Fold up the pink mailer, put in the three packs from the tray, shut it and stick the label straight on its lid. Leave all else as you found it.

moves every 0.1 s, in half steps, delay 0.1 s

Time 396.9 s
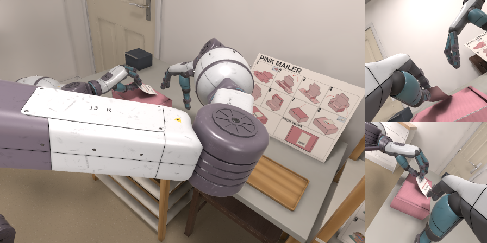C537 R505624454491599510434487574119t522486652i530629654m505630655e525568320 L464628476554557562464582455000t521446652i530432654m505429653e312640452

L513468511491486491500
L511468509491482489500e546516483
L508470505491480487500t500493498m501503498e549518479
L506472503491480489500t500492497i499508497m501504498
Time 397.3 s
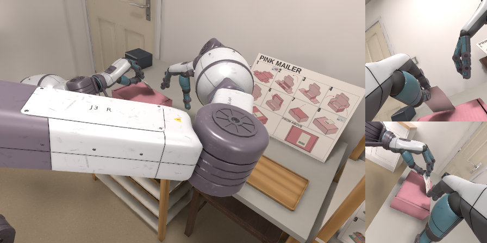C537 R505623454491599510434487574119t522486652i530629654m505630655e525568320 L466622478551558564475581447000t521446652i530432654m505429653e320643449

L504484502493486493500t500493498i499507497m501503498
Lt500492497i500508497m500504498
L500500500t500494498i500506498m500503499
hold
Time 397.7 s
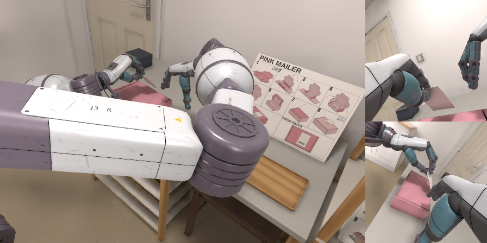C537 R505624454491599510434487574119t522486652i530629654m505630655e525568320 L467619478549558565483579442000t521446652i530432654m506429653e327645446

hold
hold
L500516502500498498500
L500530502
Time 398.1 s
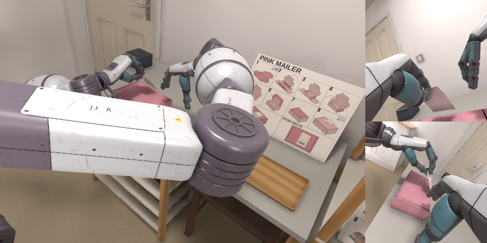C537 R505624454491599510434487574119t522486652i530629654m505630655e525568320 L467619478549558565483580442000t521446652i530432654m506429653e327645446

L498538498498498498500t500493498
L495534491t500494498e489508489
L489534487e485506490
L487534487e481506490
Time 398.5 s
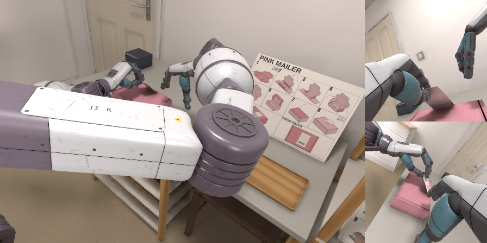C537 R505624454491599510434487574119t522486652i530629654m505630655e525568320 L466627477549558565485579441000t521446652i530432654m506429653e325647443

L487534487e481508486
L487532487e483508486
L489528489e485506488
L491526491e489506491
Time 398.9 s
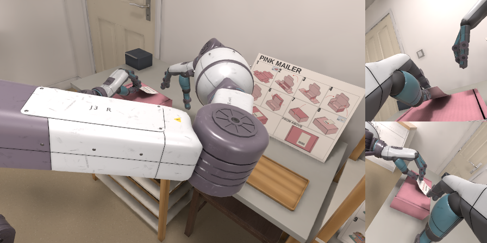C537 R505624454491599510434487574119t522486652i530629654m505630655e525568320 L463633475549558566485579441000t521446652i530432654m506429653e321649441

L493524491e491504491
L493522493e491504491
L496512496e495502493
Lt501493498i500507498m501505498e498502498
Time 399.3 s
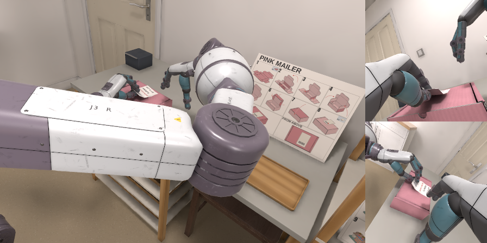C537 R505623454491599510434487574119t522486652i530629654m505630655e525568320 L462637473549558566485579441000t521446652i530432654m506428654e319650439

L500504502t501491497i500508497
Lt501489496i499509496m500506497
R498502504500498500500
R482510520502496502500 L500502500i499508497m500506497
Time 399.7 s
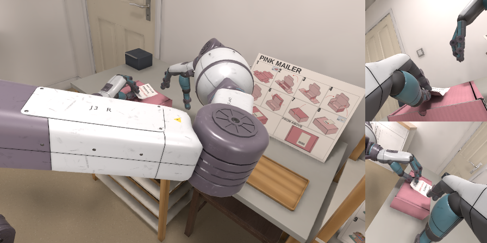C537 R505624454491599510434487574119t522486652i530629654m505630655e525568320 L462638473549558566485580441000t520446652i530433653m506429653e318650439

R464520538502494502500
R450528553500492500500 Lt503489496
R445528558500492500500e485516563
R441530558500492500500e485512567
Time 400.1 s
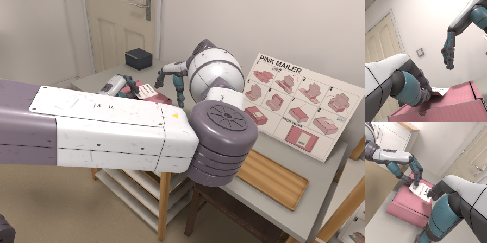C537 R498628462490599510430486570119t522486652i530629654m505630655e523572327 L462638473549558566485580441000t520446652i530433653m506429653e318650439

R444528554500492500500e483512564
R453530545500492500500
R466528536
R482528520
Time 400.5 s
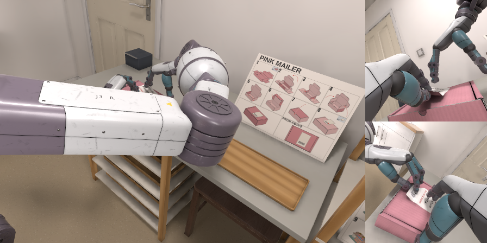C537 R488633472489599509427486567119t522486652i530629654m505630655e520575340 L462638473549558566485580441000t520446652i530433654m506429653e318650439

R493526507
R500524500
R500524498
R500516500
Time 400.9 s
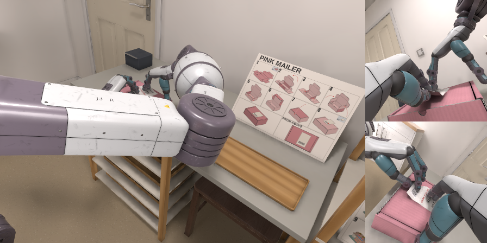C537 R485639474489599509427485566119t522486652i530629654m505630655e518578343 L462638473549558566485579441000t520446652i530433654m506429653e318650439

R500510500
Rm500499500
hold
R500506500m500499500
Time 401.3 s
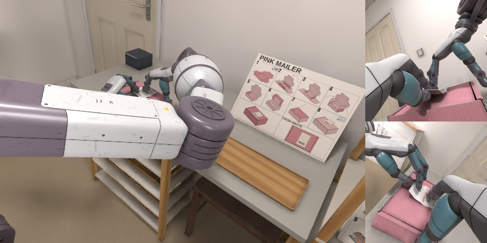C537 R485640474488599510427484566119t522486652i530629654m506631654e518579343 L462638473549558566485579441000t521446652i530433654m506429653e318650439

R500514500m500498500
R500522500
Rm500498501
R502514500
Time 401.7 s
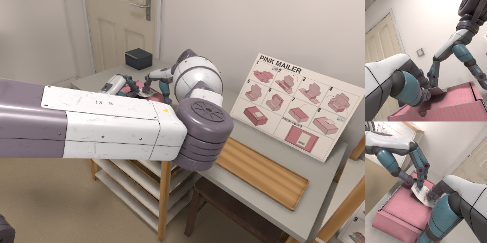C537 R485641474488599511427484566119t522486652i530629654m507632653e518580343 L462638473549558566485580441000t521445652i530432654m506430653e318650439

R502512502496500498500i500501500m499497502e501488508
Ri500502499e501488508
Rm498496501
Ri501501500m498496501
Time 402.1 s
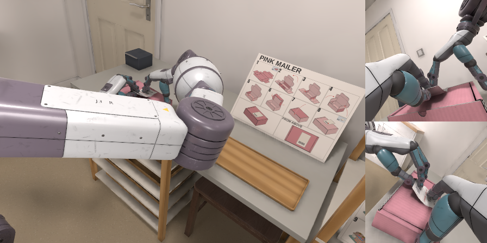C537 R485641474488599511426483566119t522486652i530630653m507631654e518580343 L462638472549558565485580441000t521445652i530431654m506430653e319650439

hold
Li500511496m500504499
Ri500499500
Rm498496501
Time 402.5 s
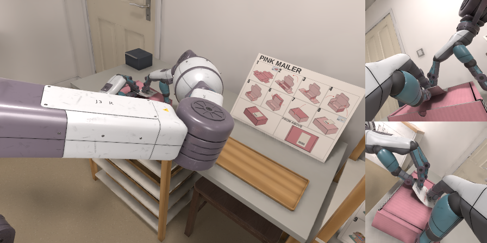C537 R485641474488599512426483565119t522486652i530631653m507631654e518580343 L462638472549558565485580441000t522446652i530432654m505430653e318650439

hold
Rm497496502
hold
R502512500i499499501
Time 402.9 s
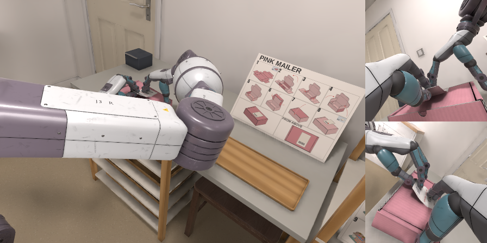C537 R485641474488599512426483565119t522486652i530630653m506631654e518580343 L462638472549558566485580441000t522446652i531432654m505431653e318650439

Rm498495501
Rm498495501
Ri501500500
Ri501500500
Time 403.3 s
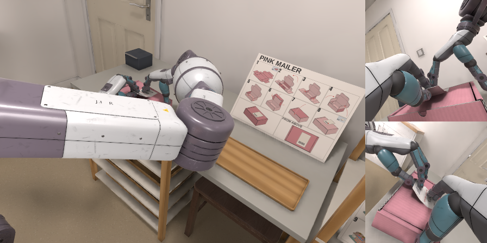C537 R485641474488599512426483565119t522486652i530630653m505631655e518580342 L462638472549558566485580441000t522446652i531432654m505431653e318650439

Rm499495501
hold
hold
Rm500495501
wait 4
Rm500494502
hold
Ri500500499
Rm500494501 Lt500491497m501503498
R502514500i500501500 Lt500496498i499505498m500501499
R502516500i500500501 Lt500501500i500499500m499500500
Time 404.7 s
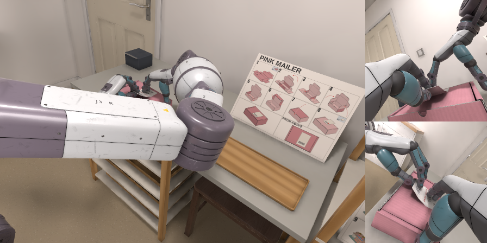C537 R485641474488599512427483566119t522486652i530629653m506631655e518580342 L462638472549558566485580441000t522446652i531432654m506430653e318650439

Ri500499501 L500504504m500499500
L500500504t500501500m500499500
R502516498 L502496502t500502500i500499500m500499500
L502494502t499502500m500498500
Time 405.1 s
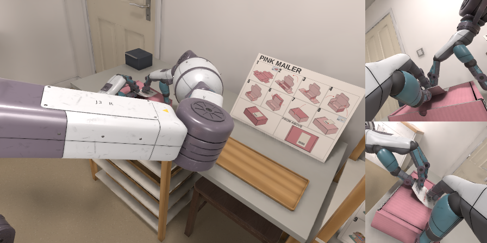C537 R485641474487598512427482566119t522486652i530630654m506631654e518580342 L462638473549558565485579441000t522447652i531430654m505429653e318650439

L502494502t499507500i500495500m500495500
Rm500494502 Lt499511501m500494501
L498500498t499512500i499497500m500496501
L495500491t500510500i499499500m501499501
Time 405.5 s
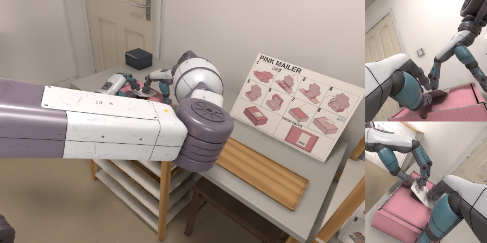C537 R485641474487598512427482566119t522486652i530630654m506631654e518580342 L462637473549558565485579441008t521454653i531426654m505425653e319650439

Rm499493502 L491500487t501507500i499499500m501501501
L488500485
R502516500m497493502 L488502485t500502500m500501500
Rm496492501 L488500485t499500500e490500497
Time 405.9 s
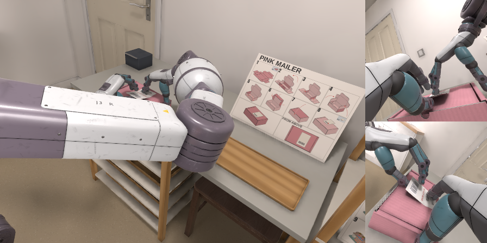C537 R485641474487598512426482565119t522486652i530629654m508631654e518580342 L460637471549558566485579441020t522465653i530425654m506424655e318650438

L482500480t499499500e486500496
Rm496492501 L477500473t499498500e481502492
L473502467t500497500e477504487
Rm499493502 L472500467t500497500e477504485
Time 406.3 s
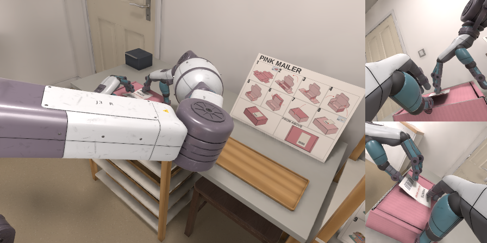C537 R485641475487598512426482565119t522486652i530629654m505630654e518580342 L456636467549558566485579441018t521463653i530424654m506424654e315651437

L478504477t500497500e483504490
L491502491e494502495
Rm500493502 Le500500498
Rm501493502
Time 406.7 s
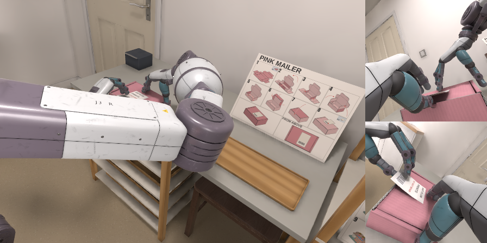C537 R485641474487598512426482565119t522486652i530629654m504630654e518580342 L452636462549558566485579441015t521460653i530424654m506424654e311651435

Lt500499500
Lt500499501
hold
L502504502
